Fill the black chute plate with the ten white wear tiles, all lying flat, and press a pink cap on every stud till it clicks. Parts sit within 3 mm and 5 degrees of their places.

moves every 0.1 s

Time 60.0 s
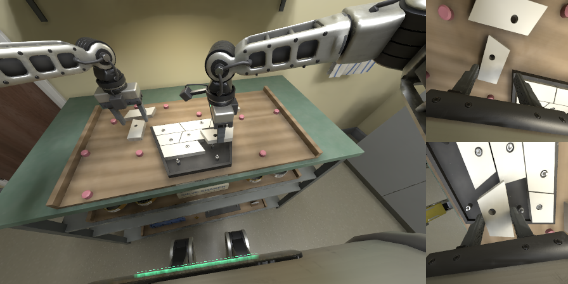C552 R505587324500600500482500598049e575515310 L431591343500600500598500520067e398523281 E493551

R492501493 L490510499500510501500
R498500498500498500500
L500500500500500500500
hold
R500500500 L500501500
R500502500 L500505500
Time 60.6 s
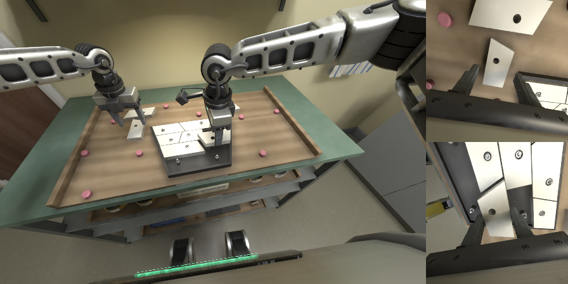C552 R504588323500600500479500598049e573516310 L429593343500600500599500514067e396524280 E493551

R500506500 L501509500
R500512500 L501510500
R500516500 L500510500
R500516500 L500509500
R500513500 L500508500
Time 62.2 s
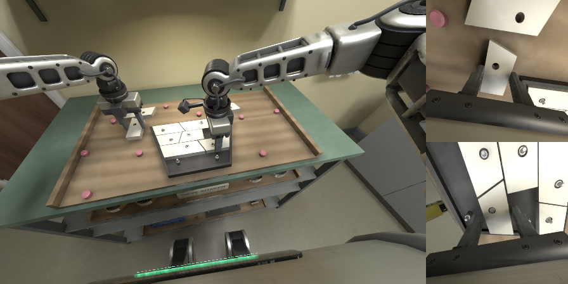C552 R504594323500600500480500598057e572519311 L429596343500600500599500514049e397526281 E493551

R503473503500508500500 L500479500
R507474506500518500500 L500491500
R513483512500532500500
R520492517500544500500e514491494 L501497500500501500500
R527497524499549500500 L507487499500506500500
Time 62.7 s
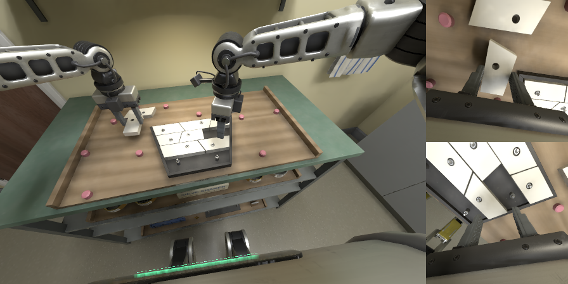C552 R511584330500600500534500594057e577514309 L429592343500600500599500513049e396524280 E493551

R533497530500549500500 L516478499500513500500
R537497532500550500500 L532482498500522500500
R538497534500550499500 L546493496500530500500
R539497535500550499500 L559499494500534500500
R539496535500549500500e510498495 L567500493500534500500
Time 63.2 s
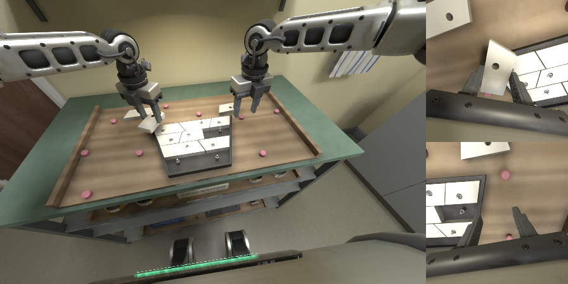C552 R531583348500600499596500527057e587514305 L453586341500600500593500463049e404522286 E493551

R539496534500549500500e507497496 L571499493500534500500
R539496534501550500500 L571499494500534499500
R537497533500550499500 L570499494500533499500
R535498531500549499500 L569500494500533500500
R529498526500549499500 L562500494500533500500
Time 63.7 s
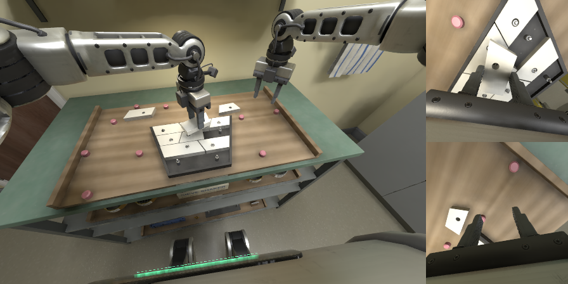C552 R551581366500600500579500439057e588514304 L491587338499600499553500415049e429523297 E493551

R523500520500547500500 L552500495501532499500
R515502514501537500500 L535501497501525499500
R509503509501525499500 L521503498500517500500
R503501504500512499500 L510501499500509500500
R500500501500503500500
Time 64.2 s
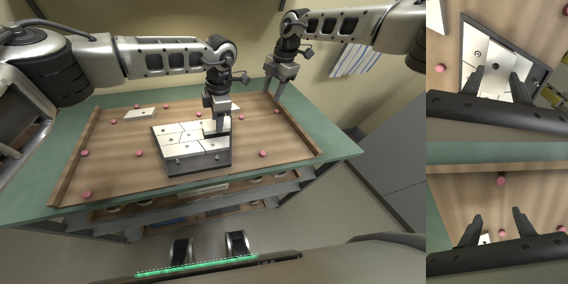C552 R557582371500600500539500408057e586516306 L505588336500600500520500402049e443525300 E493551

hold
hold
L500502500
L500506500500499500500
L500511500
L500514500
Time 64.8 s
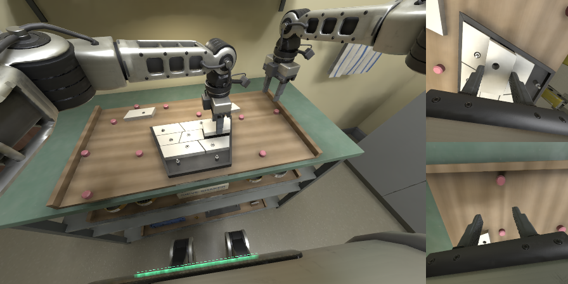C552 R557582371500600500540500408057e586516306 L505590336500600500521500402049e443526300 E493551

L499513499
L500510500
L500505500
hold
hold
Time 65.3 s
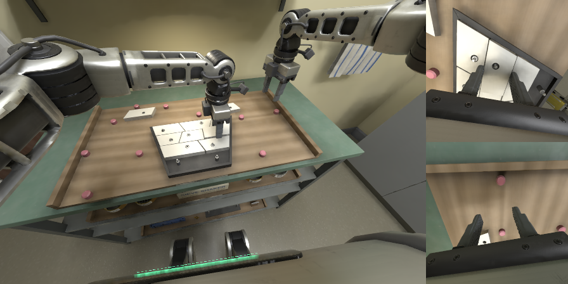C552 R557582371500600500540500408057e586516306 L505595336500600500521500402049e444529300 E493551

L500500500500500500510
L500500500500500500508
hold
hold
L500499499
L500490499
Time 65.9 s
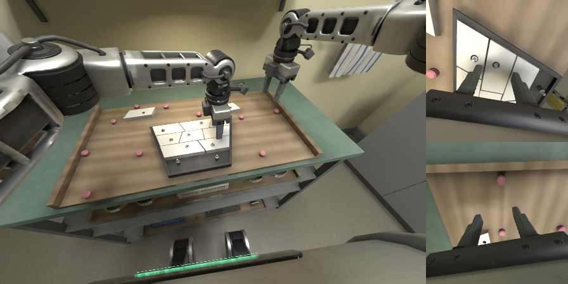C552 R557582371500600500540500408057e586516306 L505595336500600500521500402057e444529300 E493551

L499480501
L494480503
L487485505500500500510
R500500500 L475492509
L463497514e475496497
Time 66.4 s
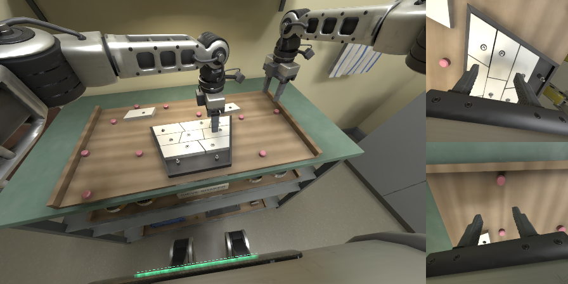C552 R557582371500600500540500408057e586516306 L499587338500600500521500402067e439525299 E493551

L450500519e469496495
R500500500 L441501523
L436501525500499500500
L434500525
L435500525
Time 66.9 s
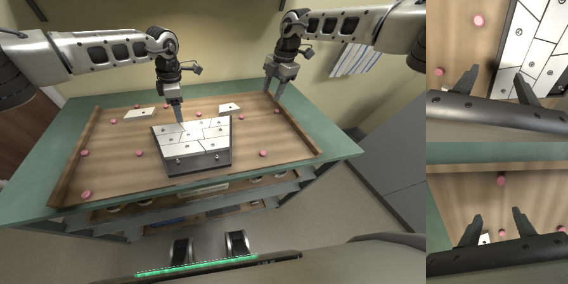C552 R557582371500600500540500408057e586516306 L467586351500600500522500402067e421524295 E493551

L435500525
L436501524
L438502523
L446505521
L457509517
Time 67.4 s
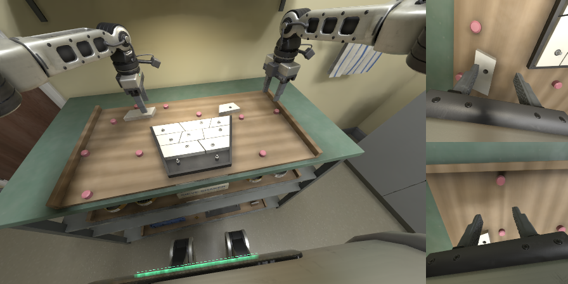C552 R557582371500600500540500408057e586516306 L434588363501600500522499403067e416528293 E493551

L472514512
L484516507
L492510504
L498503501
hold
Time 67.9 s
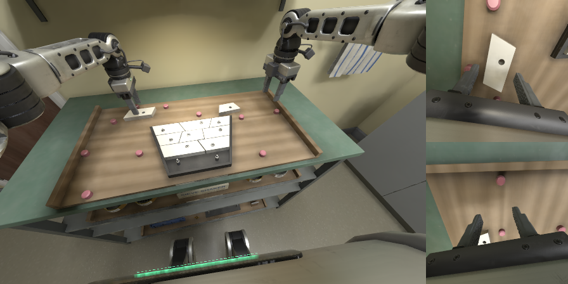C552 R557582371500600500540500408057e586516306 L425593367500600500522500402067e420532295 E493551

hold
L500507500
L501514500
L501515500
L500512500
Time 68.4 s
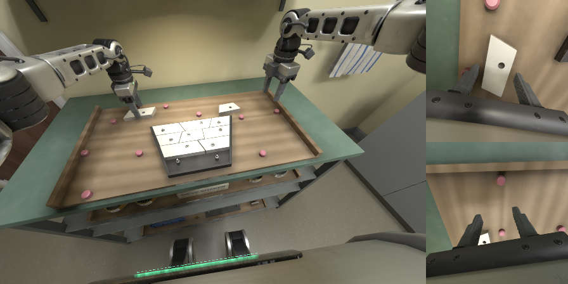C552 R557582371500600500540500408057e586516306 L425598367500600500522500402067e420534295 E493551

L500507499
L500503500
L500500500500499500500
hold
hold
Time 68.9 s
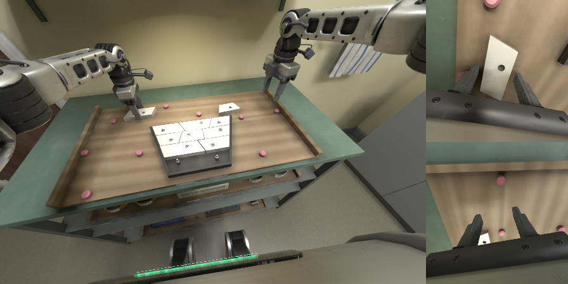C552 R557582371500600500540500408057e586516306 L425599366500600500523500403067e420535295 E493551

L500500500500500500472
hold
hold
hold
R498500500500500500510 L500498500
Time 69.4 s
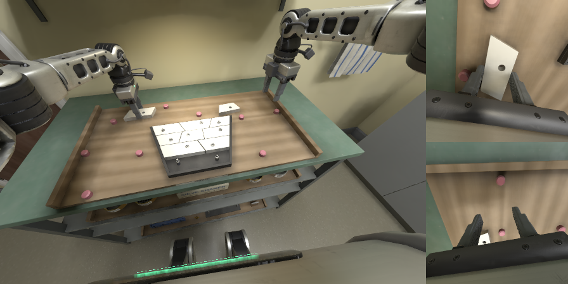C552 R557582371500600500540500408061e586516306 L425599366500600500523500403049e420535295 E493551

R489502501500501500500 L500486501
R476505503500502500500 L500473500
R458506505500503500500 L504467497
R444507506500504500500 L509470493500501500500
R437511507500505500500e448508513 L519481487
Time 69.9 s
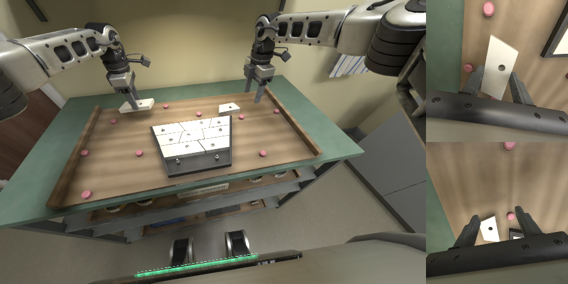C552 R537585373500600500535500406067e574518310 L428586364500600500522500402049e417528294 E493551

R439517507500505500500 L528493479
R452520505501504500500 L539499470
R468520503 L547499464
R486511502 L553498461e493490495
R496504501 L555499460
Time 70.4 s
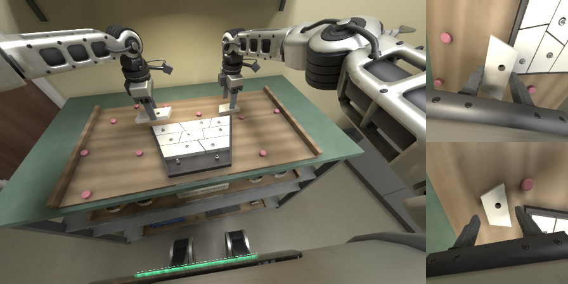C552 R518593376500600500531500405067e553526313 L451586347500600500522500402049e409524289 E493551

L556499458
L557499458
L557499458
L556499459500501500500
L553499460
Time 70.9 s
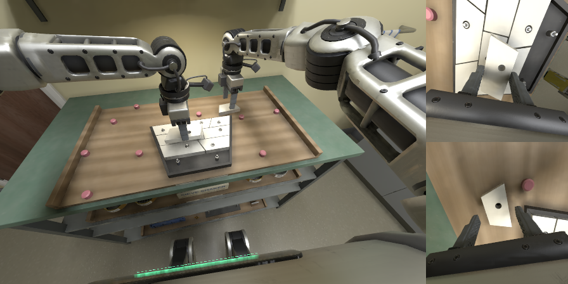C552 R518593376500600500531500405067e553526313 L482586324499600500521501402049e416521293 E493551

L550499463
L543500469
L533501475
L522502483
L513502490
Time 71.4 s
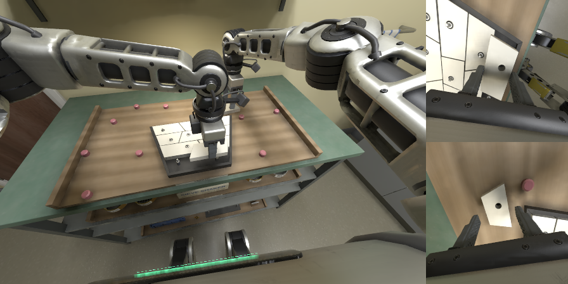C552 R518593376500600500531500405067e553526313 L500587310500600500521501402049e430521297 E493551

L506501496
L502500499499501499500
L500499500
L499499500500500500500
hold
hold
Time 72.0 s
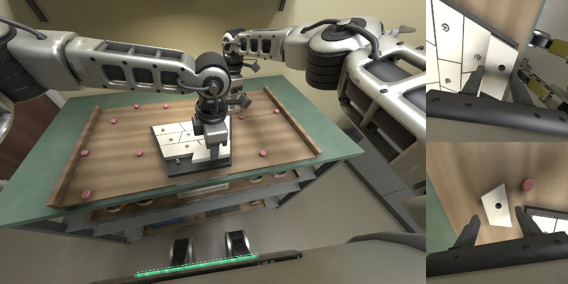C552 R518593376500600500531500405067e553526313 L501587310500600500521500402049e431521298 E493551

R500504500499501500500 L500502500
R500509500 L500506500
R500511500 L500511500e504502501
R500510500 L500513500
R500509500 L500511500
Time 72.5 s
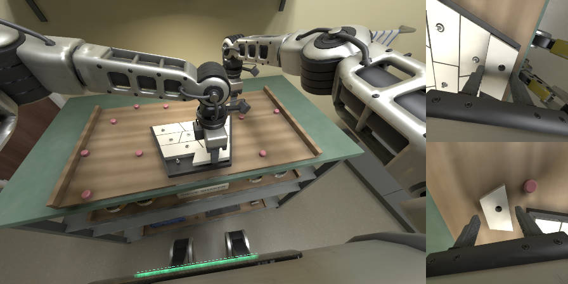C552 R518597376500600500530500405067e552528313 L501592310500600500521500402049e431523298 E493551

R500507500 L500510500
R500504500 L500505500
L500501500
hold
hold
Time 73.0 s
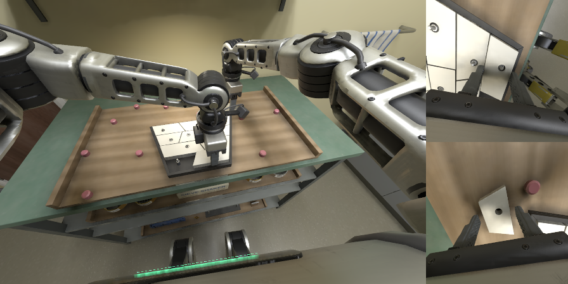C552 R518599376500600500530500405067e551530313 L501595310500600500521500402049e431525298 E493551

R500500500500500500472 L500500500500500501510
L500500500500500501508
hold
hold
R500492500 L500494500
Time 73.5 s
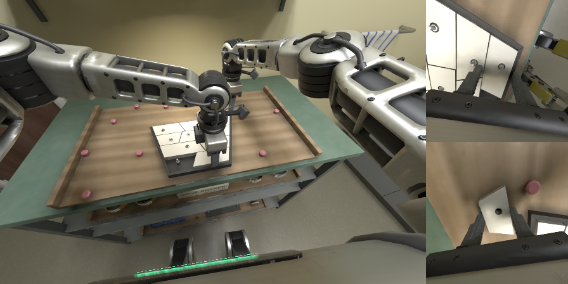C552 R518599376500600500530500405048e551530313 L501595310499600500521500402057e432524298 E493551

R500479500 L500484500
R498469498501495500500 L496479498
R496467493501486500500 L490482497500502500500
R493476487500474500500 L480489493500505500484
R488488479500461500500 L467495489500508500500
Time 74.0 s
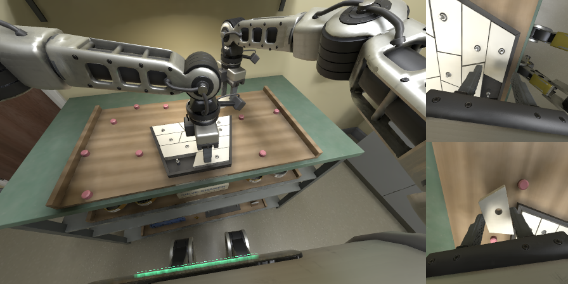C552 R516586371500600500556500417048e556521313 L495586308499600500516500401041e426520296 E493551

R481497469500452500500 L453499485500510500500
R476499459500449500500 L440500481500511500500
R473499453500449500500 L433500478500510500500
R471499450499449500500 L430500477500510500500e438502452
R470500448499448500500 L429501479499510500500e441501442
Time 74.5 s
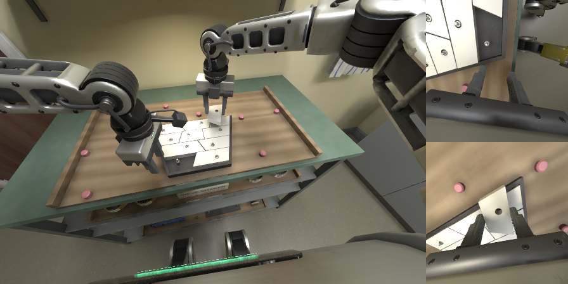C552 R502586348500600500600500499048e562515312 L461586297500600501496501400041e395520279 E493551

R470499448500448500500e494493499 L429500483499510500500
R471498449500449500500e490493499 L428500486499510501500
R471499448499449500500e486496500 L426501487500511501500
R471500449499449500500 L433504484500511501500
R471500452500449500500 L445509479500510501500
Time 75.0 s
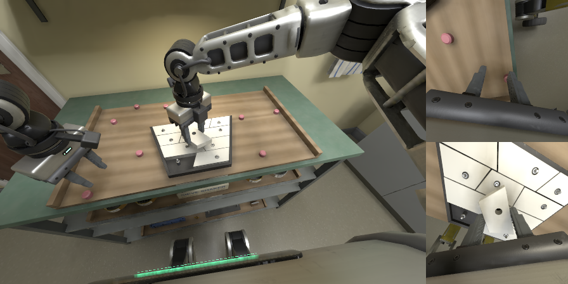C552 R486586320500600500557499582048e557513312 L424588288501600501477501403041e373526240 E493551

R475500457500449500500 L461514479499509501500
R480501465499449500500 L477518484499506501500
R486502475499456500500 L489516490500503501500
R491502484500468500500
R495501491500481501500 L499501499
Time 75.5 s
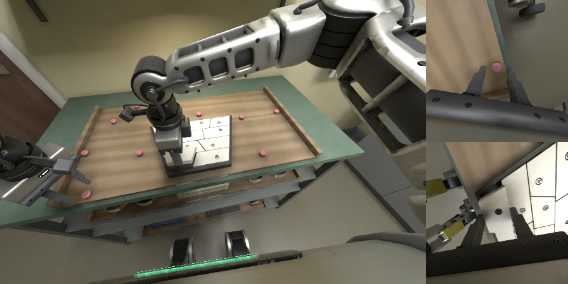C552 R477587305500600501482500598048e547515312 L415594282500600500469500405041e372531224 E493551

L500500500500500500500
R500500500
hold
hold
R500502500500500499500 L500505500
R501506501 L501511500
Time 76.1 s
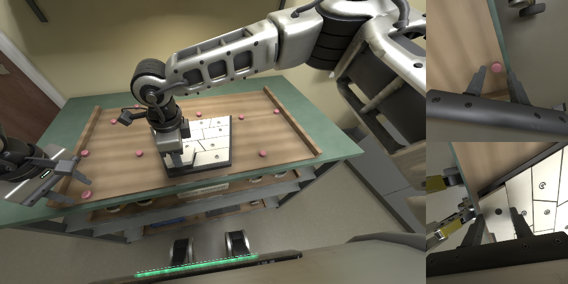C552 R477588305500600500479500598048e547516312 L415596282500600500469500405041e372531224 E493551

R500511501 L501513500
R500514500 L500512500
R500513499 L499510500
R500510500 L500508500
R500505500 L500505500
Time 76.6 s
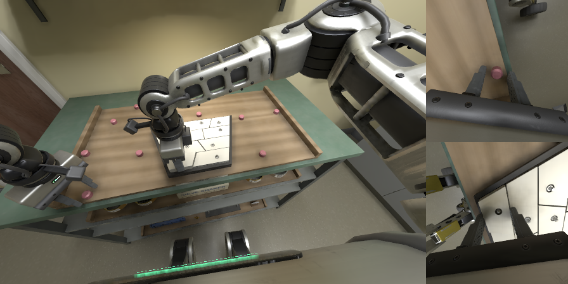C552 R477595305500600500479500598048e546520312 L415601282500600500469500405041e372531226 E493551

hold
R500500500
hold
R500500500500500500510 L501500500500500500472
R500499500500500500508
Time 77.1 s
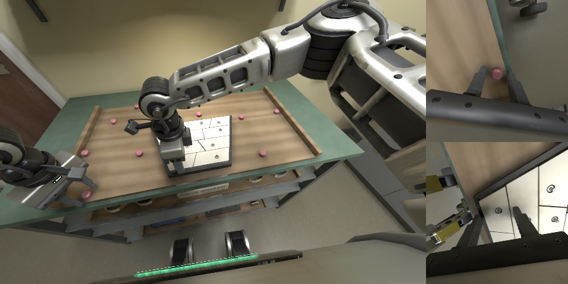C552 R477595305500600500479500598058e546520312 L415602282500600500469500405024e372531226 E493551

L500500500
R501500500
R501499500 L500498500
R500490500 L500486500
R500481501500501500500e503486498 L500474501
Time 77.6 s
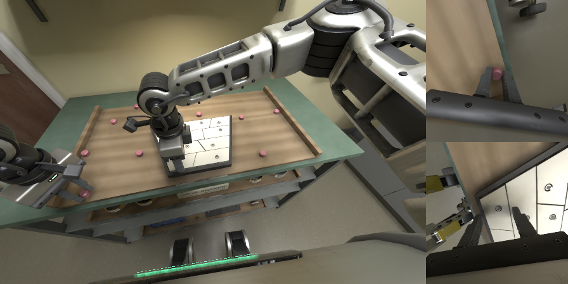C552 R477592305500600500480500598056e546519312 L415597282500600500469500405021e372531225 E493551

R501480508500505501500 L505468507
R502485517500511502484 L514469513
R505492534500519504500 L532481520
R507497549500525505500 L548494523e510484561
R509500560500528506500 L560500521
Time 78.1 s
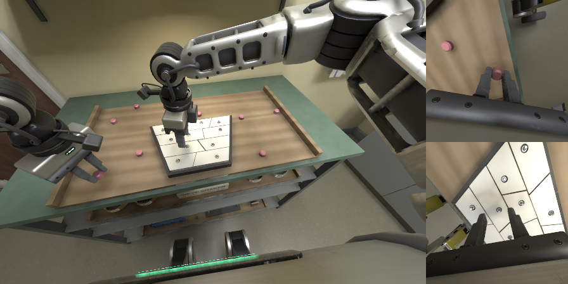C552 R480586322494600501512500599040e552516312 L431587291499600500469500405021e374525242 E493551

R509500565501528506500 L565500517
R510500568502528506500 L567500518500501499500
R510502567503528505500 L566501523
R510506564503529505500 L562502524e548495556
R508511556504527504500 L555502521e547496544
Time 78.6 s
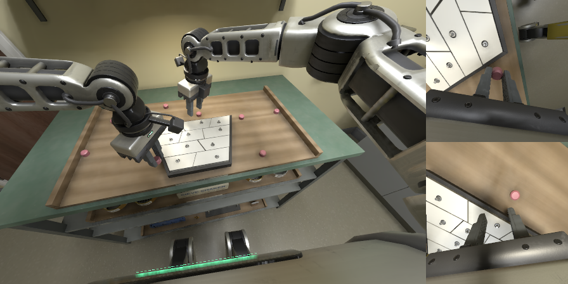C552 R485588358486599510561501579040e553522313 L466587302499600499468499405021e395521279 E493551

R506515541504521503500 L539503515
R503517525503514502500 L524503510
R501511511502507501500 L511502505
R499504503
L500500500
hold
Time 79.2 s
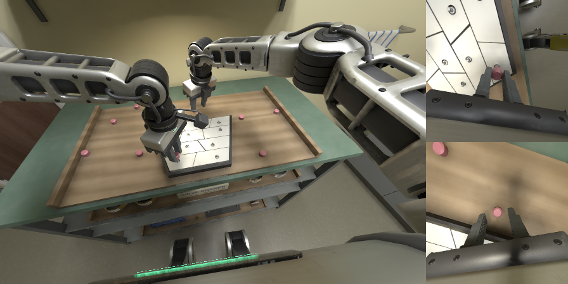C552 R487593367486598515574500567040e549527313 L475589306500600500468500405021e406521287 E493551

L500501500
R500503500 L500505500
R500507499 L500510500
R500509499 L500512500
R500507500 L499512500
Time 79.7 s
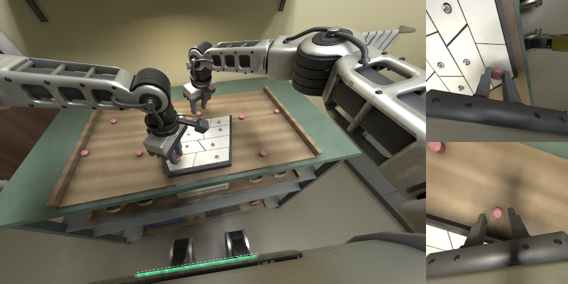C552 R487596367486598516574500567040e549529313 L475593305500600500468500405021e406523288 E493551

R500507500 L500512500
R500507500 L500511500
R500507500 L500509500
R500507501
R500507501 L500503500
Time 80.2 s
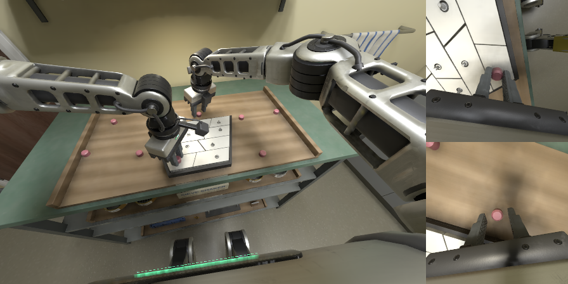C552 R487600367486598516574500567040e548531313 L475594306500600500469500405021e406524288 E493551

R500505501 L500499500
R500503500 L500498500
hold
hold
hold
R500500500500500500472 L500498500500500501510
